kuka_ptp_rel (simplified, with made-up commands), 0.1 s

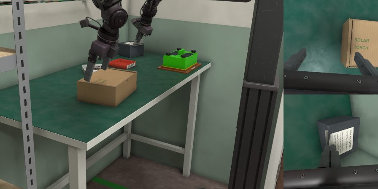R joints 73 53 -118 43 -27 3 30, 596 -620 106, 41 -28 -87, 80 -34 49, 1. L joints 38 66 -67 119 -54 -38 124, 418 225 146, 34 -7 -94, 0 -100 8, 110. Torso joints 856. Base. Camera -103 1196 458, 32 -89 -33, -93 -36 4

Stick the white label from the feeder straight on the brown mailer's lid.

R: PTP_REL {A1 1.23, A2 1.10, A3 0.02, A4 1.76, A5 -0.77, A6 -0.73, A7 -0.35}
R: GRIP(0.0)
L: PTP_REL {A1 -0.07, A2 0.17, A3 -0.01, A4 0.16, A5 0.15, A6 0.00, A7 -0.04}
